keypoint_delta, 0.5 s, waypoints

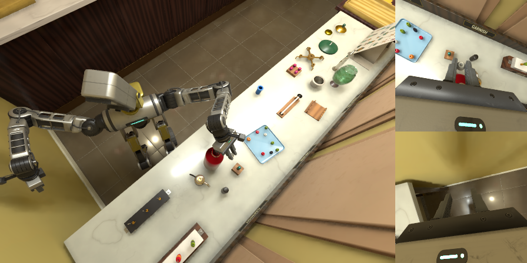R -726 935 95, -30 91 -27, -67 0 74, 45. L 187 810 219, 44 80 -40, -64 -3 -77, 19. Base. Camera 1905, 3 92 38, 100 -4 0

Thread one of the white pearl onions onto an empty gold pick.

R500500500 L408487459460481461468481432 B500500500
